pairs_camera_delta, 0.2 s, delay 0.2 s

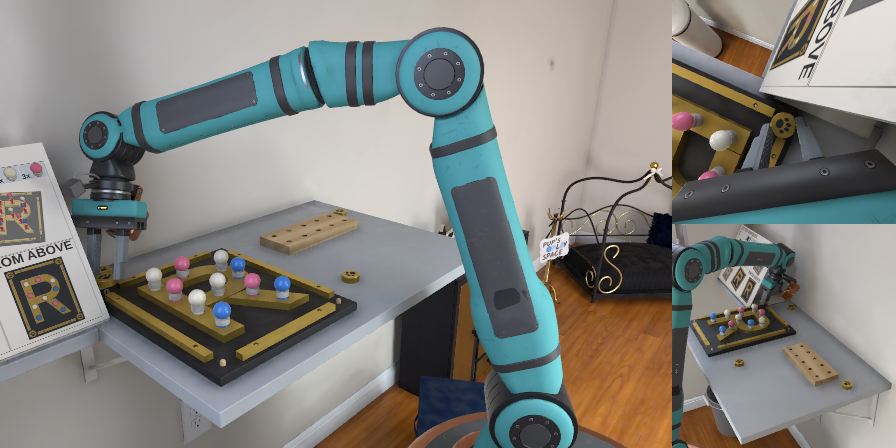R -385 81 914, -4 100 -4, -100 -3 8, 33. Camera 437, 1 -94 -33

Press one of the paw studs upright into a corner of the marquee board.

position x=+0 y=+8 z=+2 grip=-10
